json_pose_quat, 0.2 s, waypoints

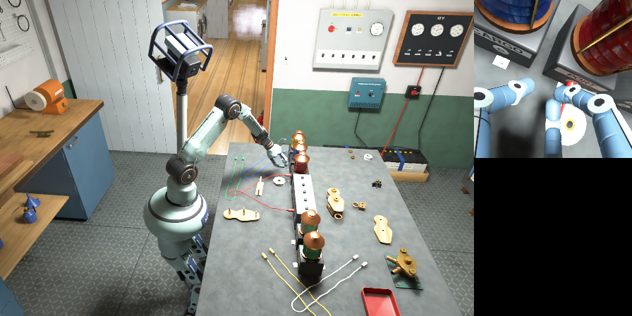R 508 358 90, 61 -5 -79, -6 -100 1, 18, tips 0 -32 147, 9 5 146, -8 5 146. Base. Camera 352 -1206 1196, -7 82 -57, 100 9 1
{"arm": {"position": [0.508, 0.358, 0.090], "rotation": [0.014, 0.946, -0.029, 0.323], "gripper": 0.018, "thumb": [0.000, -0.032, 0.147], "index": [0.009, 0.005, 0.146], "middle": [-0.008, 0.005, 0.146]}, "base": [0.000, 0.000, 0.000]}

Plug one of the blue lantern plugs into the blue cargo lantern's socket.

{"arm": {"position": [0.508, 0.421, 0.092], "rotation": [-0.011, 0.945, 0.060, 0.322], "thumb": [0.000, -0.032, 0.146]}}
